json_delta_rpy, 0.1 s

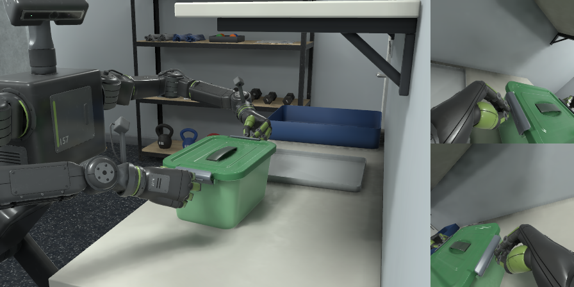R 450 -87 131, -2 91 -42, 100 2 0, 0, tips 15 42 124, 24 49 125, 6 50 125, -10 41 60, -22 40 55. L 487 271 133, -10 -90 -43, -99 11 -1, 0, tips 15 -42 124, 24 -50 125, 6 -50 125, -10 -41 60, -21 -41 54. Base. Camera 823 -934 487, -33 90 -28, 94 34 0

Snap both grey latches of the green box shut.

{"right": {"position": {"x": 0.9, "y": 3.9, "z": 2.9}}, "left": {"position": {"x": -0.5, "y": -2.4, "z": 2.8}}}
